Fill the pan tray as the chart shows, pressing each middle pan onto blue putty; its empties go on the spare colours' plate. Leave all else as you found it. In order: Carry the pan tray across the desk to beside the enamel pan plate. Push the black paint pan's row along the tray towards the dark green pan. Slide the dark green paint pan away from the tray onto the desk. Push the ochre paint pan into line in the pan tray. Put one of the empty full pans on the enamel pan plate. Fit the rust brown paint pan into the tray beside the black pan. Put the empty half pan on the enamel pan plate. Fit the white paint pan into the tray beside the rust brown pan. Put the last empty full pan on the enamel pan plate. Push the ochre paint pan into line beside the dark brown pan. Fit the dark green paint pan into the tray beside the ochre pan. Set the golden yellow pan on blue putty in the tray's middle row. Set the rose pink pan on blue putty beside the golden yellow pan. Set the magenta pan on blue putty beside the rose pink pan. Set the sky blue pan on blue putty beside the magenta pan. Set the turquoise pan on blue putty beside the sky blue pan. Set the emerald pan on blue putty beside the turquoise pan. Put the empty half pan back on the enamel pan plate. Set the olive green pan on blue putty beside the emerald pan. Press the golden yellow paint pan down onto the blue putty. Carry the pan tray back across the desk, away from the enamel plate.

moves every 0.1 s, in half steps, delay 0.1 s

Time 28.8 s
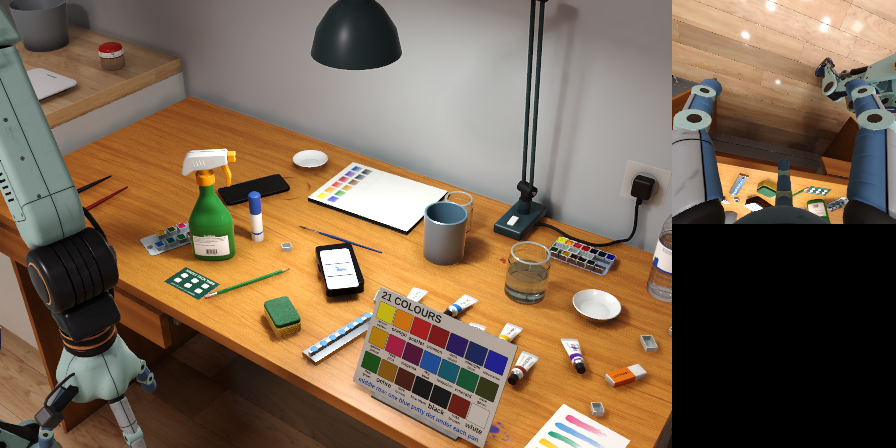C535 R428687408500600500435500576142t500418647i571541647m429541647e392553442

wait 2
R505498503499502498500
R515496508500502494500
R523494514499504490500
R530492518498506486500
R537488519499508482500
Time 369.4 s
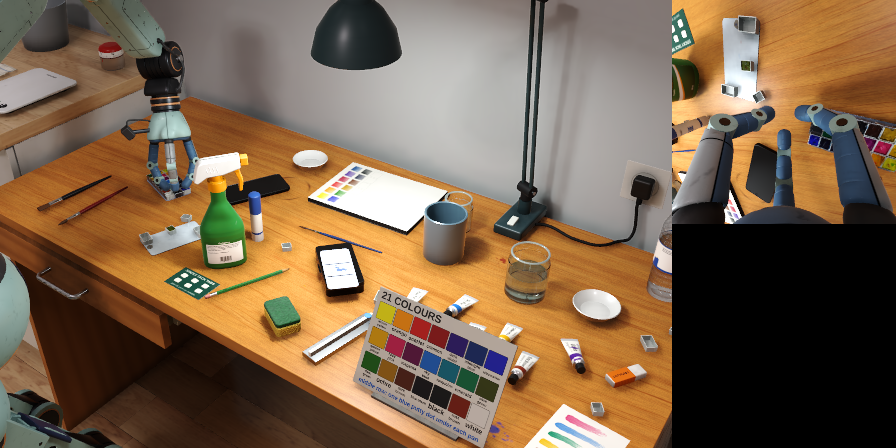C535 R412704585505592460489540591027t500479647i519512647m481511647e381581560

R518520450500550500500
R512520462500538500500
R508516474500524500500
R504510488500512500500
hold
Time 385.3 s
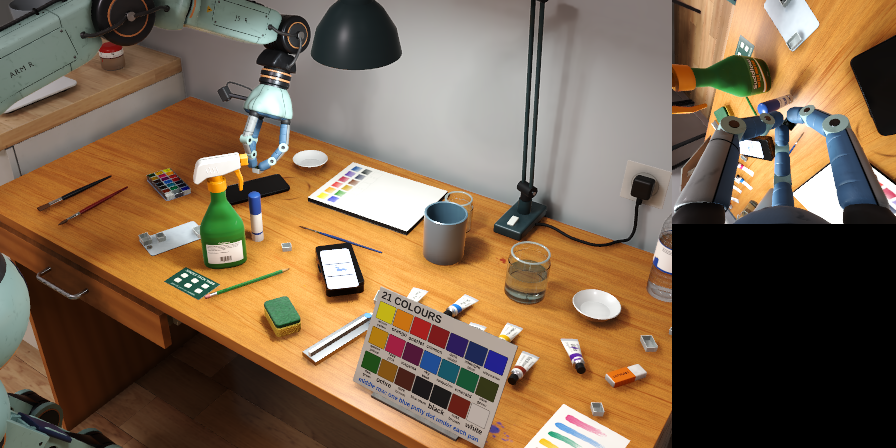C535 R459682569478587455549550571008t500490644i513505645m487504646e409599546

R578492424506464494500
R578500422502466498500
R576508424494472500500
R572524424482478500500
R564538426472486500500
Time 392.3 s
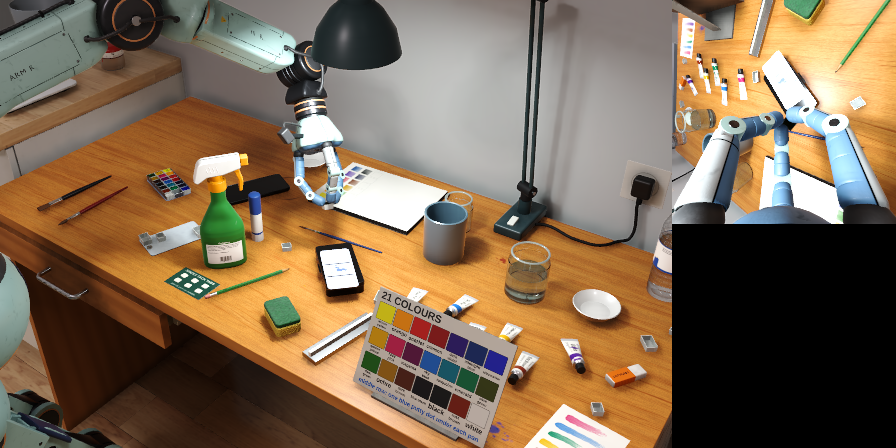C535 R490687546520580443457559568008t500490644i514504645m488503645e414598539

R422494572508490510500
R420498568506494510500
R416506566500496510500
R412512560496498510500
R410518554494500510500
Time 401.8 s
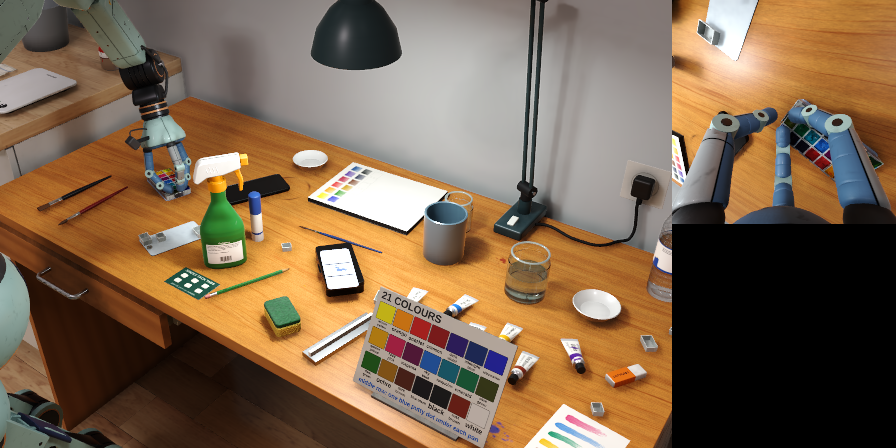C535 R410711596524591466447541574020t500480646i516507645m485507645e375586566

Ri510509502m489509502
Ri510508502m490508502
Ri509508503m490508503
R500504498i508508503m491508503
R500502498
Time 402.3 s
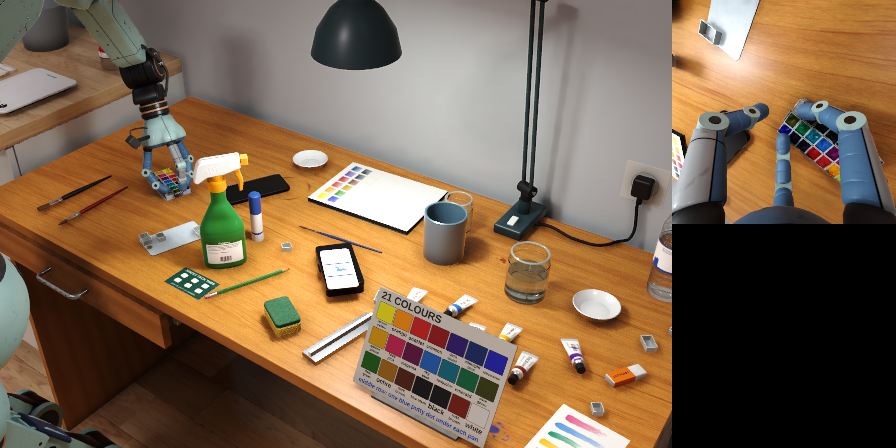C535 R410710596524591467447541574038t500472646i524512645m476513645e375586566

R500498498i507507503m493507503
R500492498500500502500m494506503
R500492498500502510500i504505502m496505502
R498492496500506518500i502502501m498502501
R498492494500508524500i498498500m501500501
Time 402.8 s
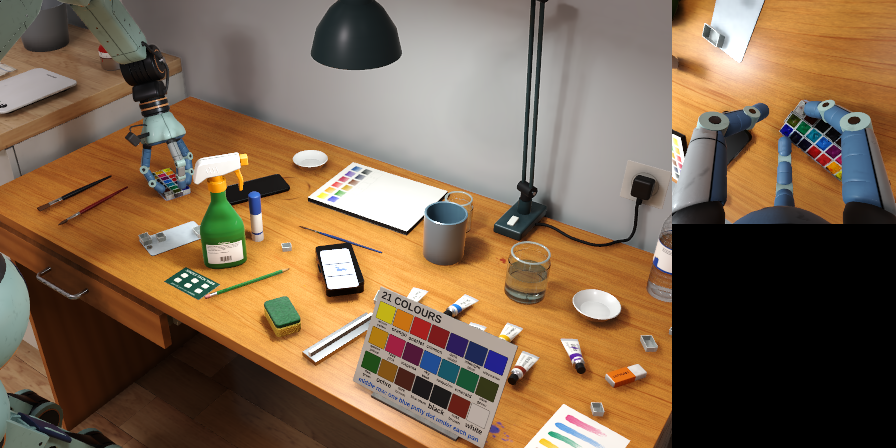C535 R410709596520592466446539575050t500472646i530519648m470519648e376584565

R498490492502508530500i495495499m505496499
R498490492502508532500i494495498m506495498
R498490492502508528500m505495498
R498492494500506522500i498498499
R498496496500504516500
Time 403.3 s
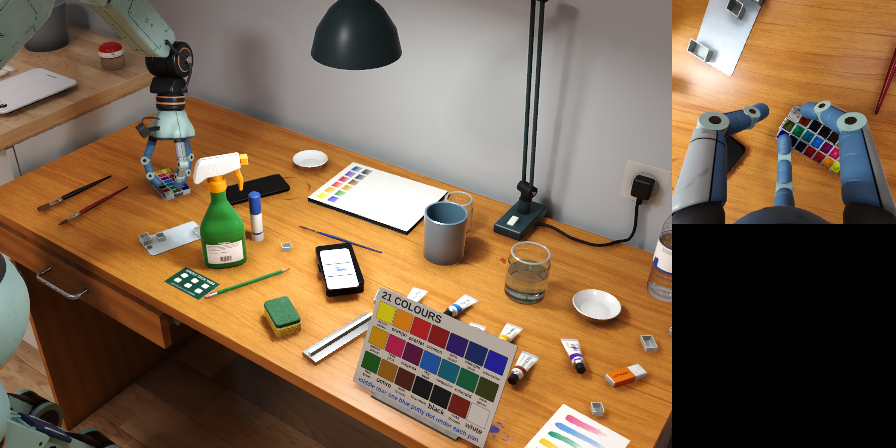C535 R409706594494594467444524579042t500472646i525515647m475515647e383585562

R498498498
R498498498500502502500
R500500500
hold
R498502500
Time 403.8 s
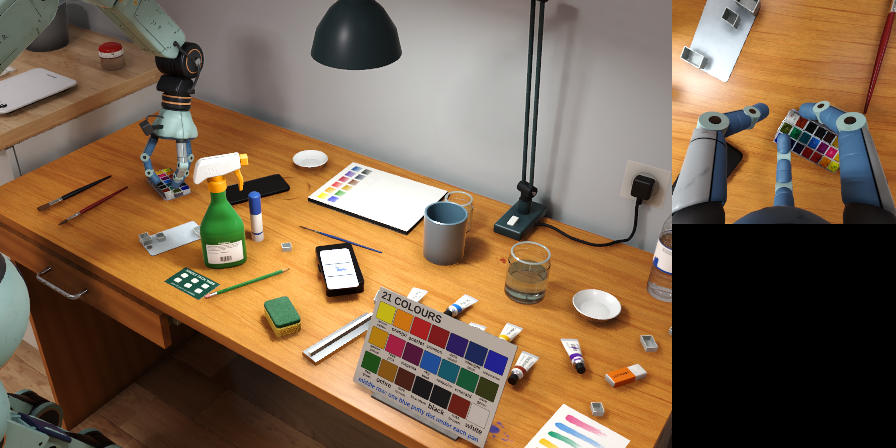C535 R408705593486594467444520581040t500472646i525514646m476514646e385585561

R492508496
R490514492
R494516494
R498516500
R498514504
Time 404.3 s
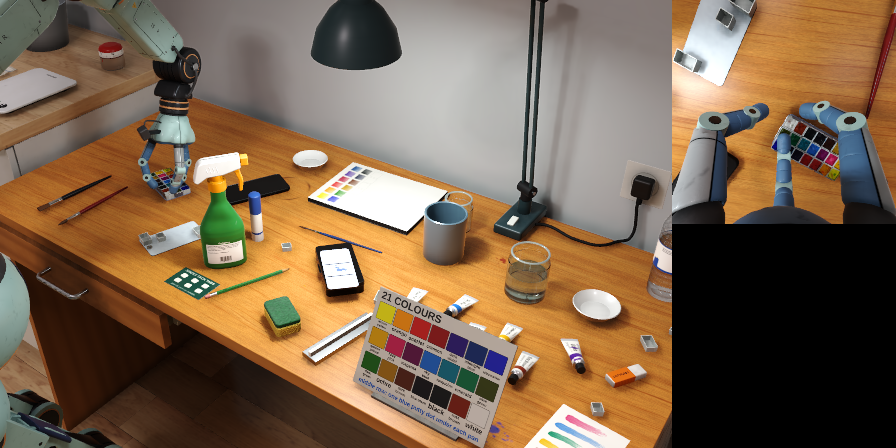C535 R406708592486593467444520581040t500472646i525514646m476514646e385586561

R498510506
Rm499501501
R498500500
R498488500m497504502
R496480502m497504502
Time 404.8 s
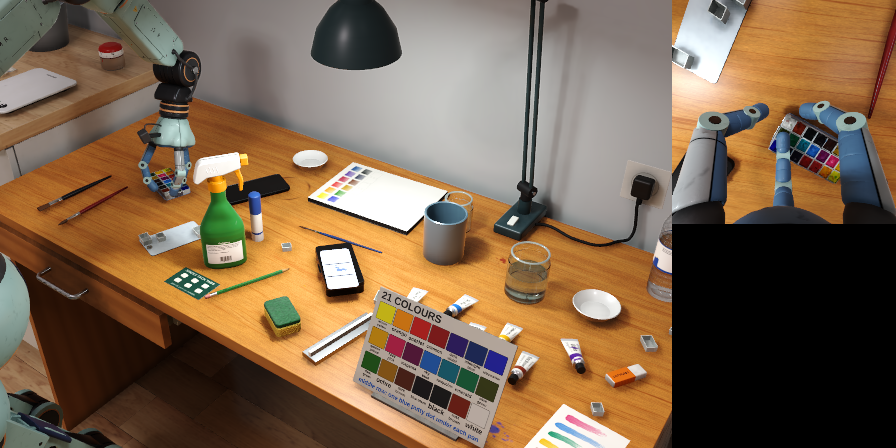C535 R406710593487594467444520581038t500472646i525514646m478512646e385587562

R490488510m499501500
R488500518
R492510514
R496514506
R498512504
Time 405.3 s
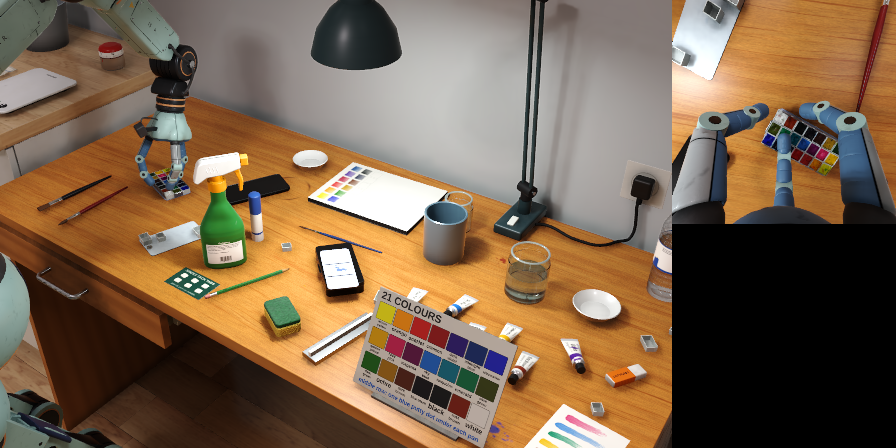C535 R404708595486593467444520581040t500472646i525514646m476514647e383587563

R498510506
hold
R500502500
R498488500m497503502
R496478502m497504502
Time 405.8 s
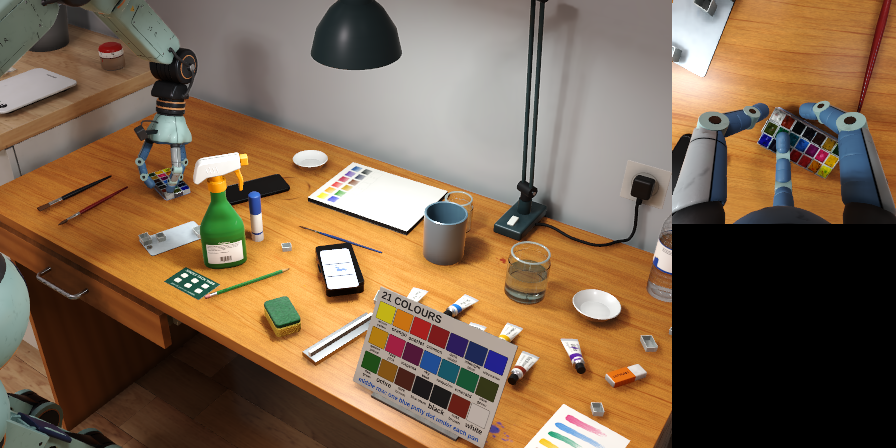C535 R404710596487594467444520581038t500472646i525514646m478512645e383589564

R490486510m499502501
R488502514m500501500
R492512510m500499500
R498514504
R500512504
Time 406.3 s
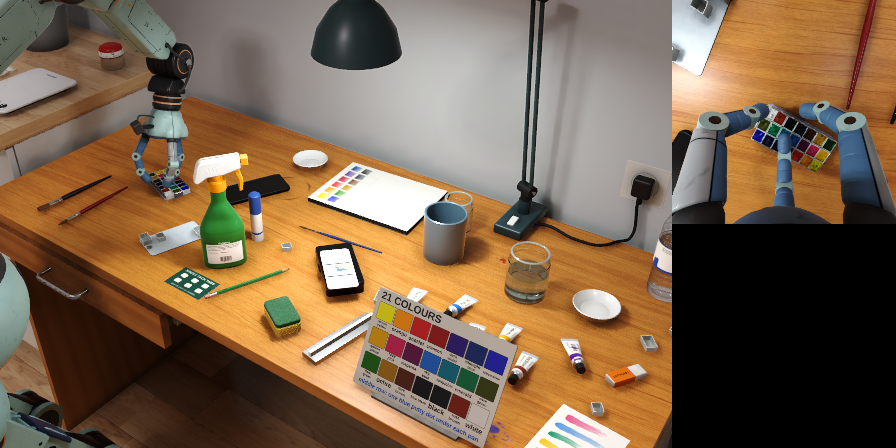C535 R401709599486593467444520581041t500472646i525514646m475515647e382589565

R500510506
R498508504
R498502502m497502501
R498488500m496504502
R496480502m496504502
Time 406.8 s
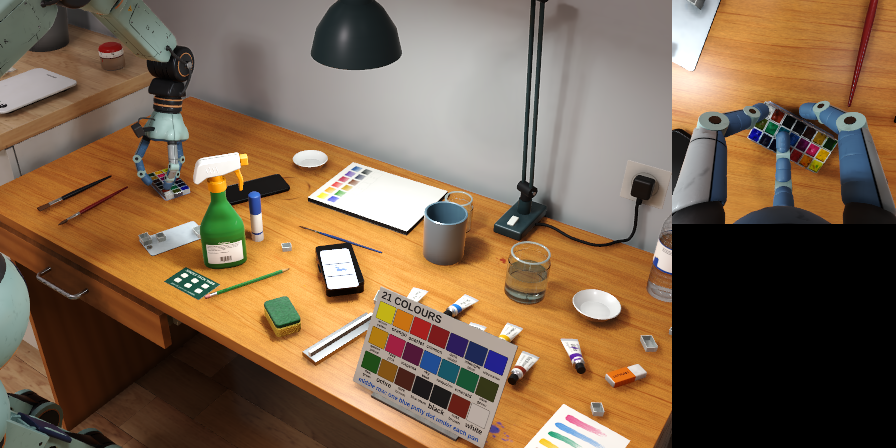C535 R401710600486594467444520581038t500472646i525514646m478511645e382590565

R490488508
R488500514m500500499
R494510510m501499499
R498514504
R500512504
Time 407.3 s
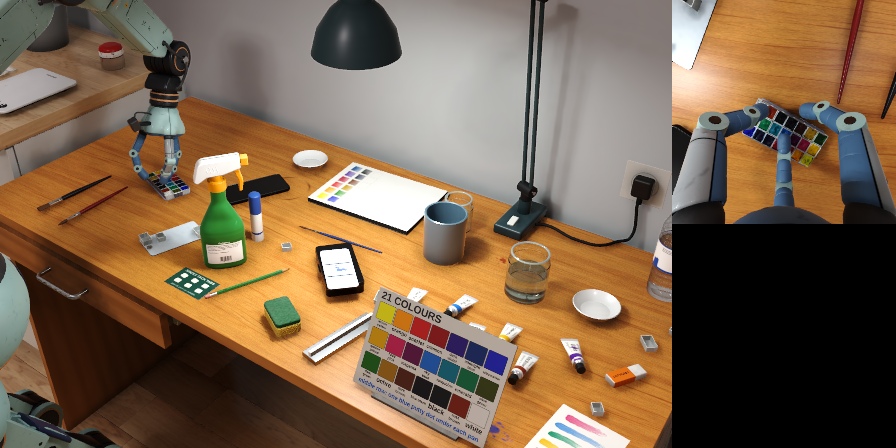C535 R399708602486593467444520580041t500472646i525514646m476514646e380590566

R500510506
Rm499501501
R498500502m497502502
R496488500m496504502
R496478502m496504502
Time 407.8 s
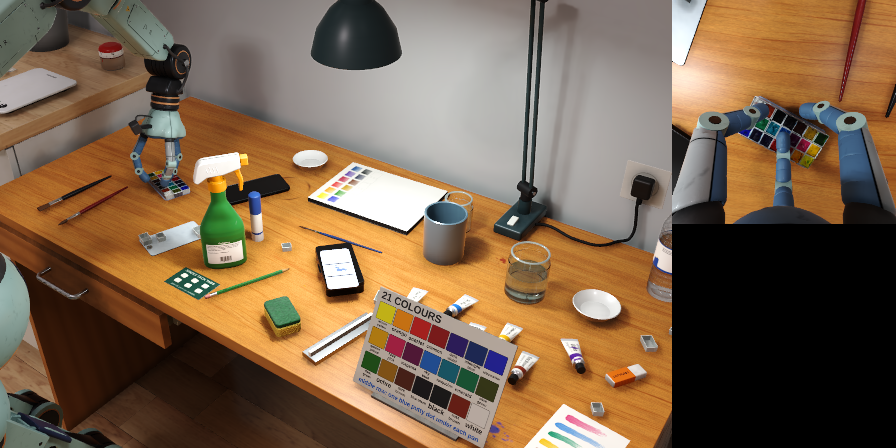C535 R399710603486594467444520581038t500472646i525514646m478512645e380591566

R494480512m498502501
R494488520m500499500
R496496514
hold
R500500500
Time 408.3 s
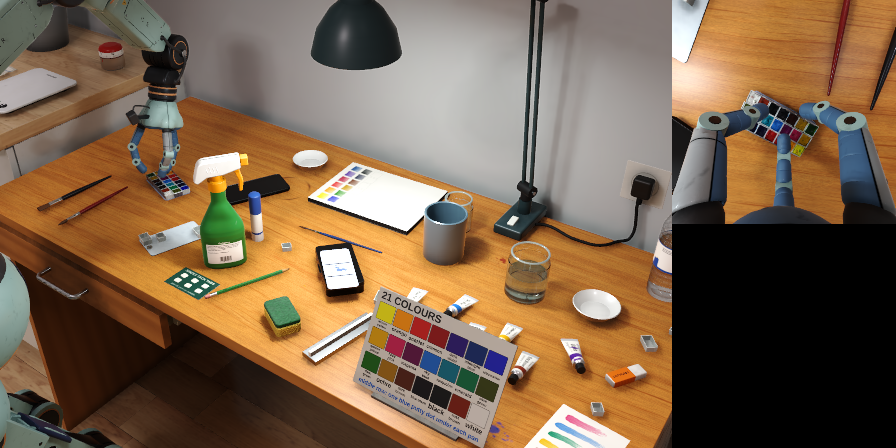C535 R398706606486593467444520581041t500472646i525514646m475514647e379590567

Rm501500500
R500500500
R496506498
R492512496502500500500
R494516496
R498514500
